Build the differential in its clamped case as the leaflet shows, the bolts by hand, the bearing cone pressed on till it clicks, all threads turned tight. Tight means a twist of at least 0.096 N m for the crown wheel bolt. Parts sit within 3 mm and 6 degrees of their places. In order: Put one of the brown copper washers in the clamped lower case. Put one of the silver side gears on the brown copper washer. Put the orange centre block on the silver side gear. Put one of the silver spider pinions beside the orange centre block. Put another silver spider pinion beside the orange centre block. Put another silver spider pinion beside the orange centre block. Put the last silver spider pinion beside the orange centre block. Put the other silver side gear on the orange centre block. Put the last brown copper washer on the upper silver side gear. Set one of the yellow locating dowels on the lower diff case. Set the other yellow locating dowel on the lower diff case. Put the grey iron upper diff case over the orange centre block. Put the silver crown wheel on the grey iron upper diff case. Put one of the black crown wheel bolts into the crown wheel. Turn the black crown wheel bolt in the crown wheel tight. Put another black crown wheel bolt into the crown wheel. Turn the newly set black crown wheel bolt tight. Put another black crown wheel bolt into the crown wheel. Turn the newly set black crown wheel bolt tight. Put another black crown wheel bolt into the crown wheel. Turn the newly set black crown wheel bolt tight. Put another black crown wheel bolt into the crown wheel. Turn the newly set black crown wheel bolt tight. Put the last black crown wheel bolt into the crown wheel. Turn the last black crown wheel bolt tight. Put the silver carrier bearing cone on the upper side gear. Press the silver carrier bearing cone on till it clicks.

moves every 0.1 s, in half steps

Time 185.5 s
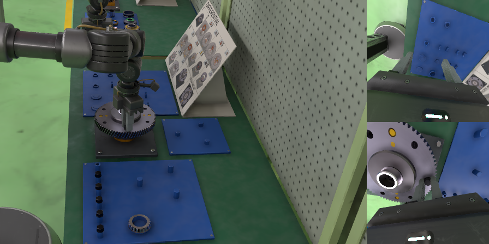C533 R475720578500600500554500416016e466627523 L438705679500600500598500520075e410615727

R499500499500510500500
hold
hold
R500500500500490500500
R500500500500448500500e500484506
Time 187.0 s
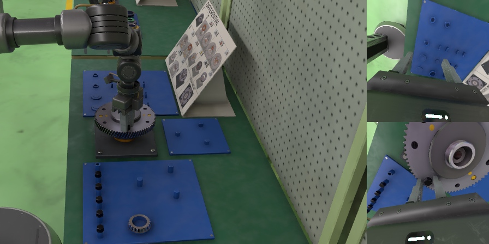C533 R475720578500600500535500594027e465615529 L438705679500600500598500520075e410615727

R499498499500372500500e497484505
R499500499500372500500e499500499 Le501494499
R500500500500374500500e500500497
R500500500500374500500e500498500
R500500500500372500500e500500500
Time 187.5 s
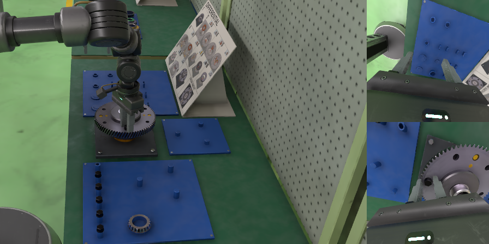C533 R475720578500600500430500571027e465613530 L438705678500600500598500520075e410614727

R501498501500372500500e500500500
R500498500500374500500e500500500
R500500500501372501500e500498500
R500500500501374501500e500500500
R500500500500372500500e500502497
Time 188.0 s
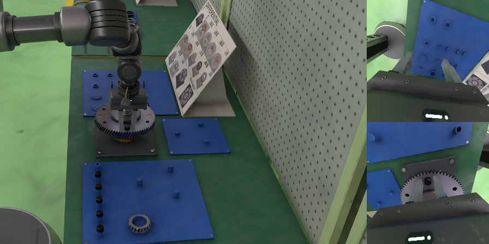C533 R475720578500600500405500468027e465612530 L438705678500600500598500520075e410614727

R499500499500378500500
R499500499500398500500e498492504
R500500500500422500500
R500500500500450500500
R500500500500474500483
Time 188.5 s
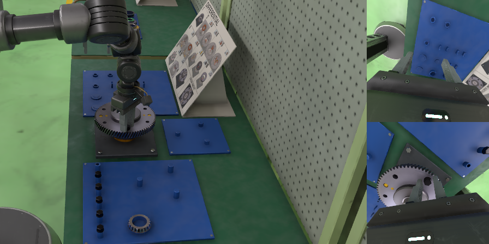C533 R475720578500600500450500413027e464611531 L438705679500600500598500520075e410614727

hold
R500500500500498500500
hold
hold
hold
R499500499500500500494
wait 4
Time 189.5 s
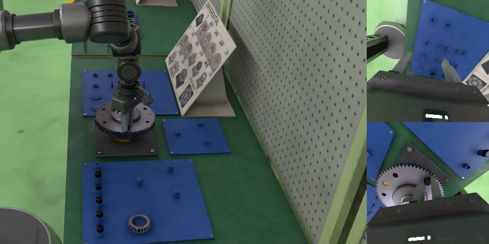C533 R475720578500600500452500412016e464611531 L438705679500600500598500520075e410614727

R499500499500546500500
R499500499500592500500
R499500499500616500500
R499500499500620500500
R499500499500618500500
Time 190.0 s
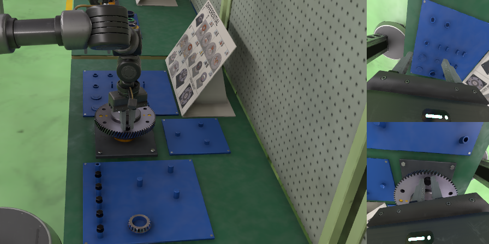C533 R475720578500600500406500466016e465616528 L438705679500600500598500520075e410614727

R499500499500616500500
R499500499500616500500
R499500499500618500500e502520490
R499500499500618500500
R499500499500618500500
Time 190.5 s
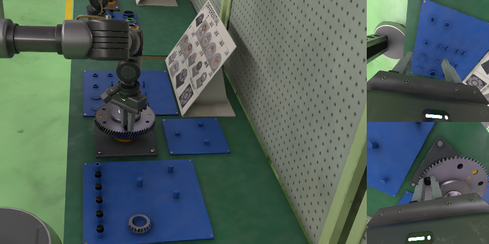C533 R475720578500600500423500564016e466622525 L438705679500600500598500520075e410614727

R499500499500616500500
R499500499500616500500
R499500499500616500500e500506497
R499500499500616500500e500498500
R499500499500618500500
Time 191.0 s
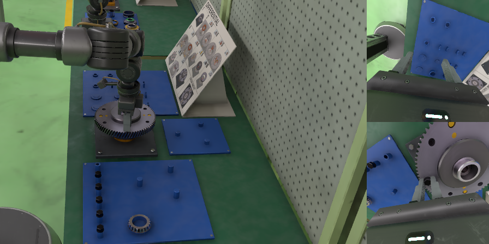C533 R475720578500600500515500599016e466626524 L438705679500600500598500520075e410615727

R499500499500618500500e500498500
R497500500500616500500
R497500500500614500500e501494504 Le500498500
R497500500500606500500e500492503
R497500500500592500500
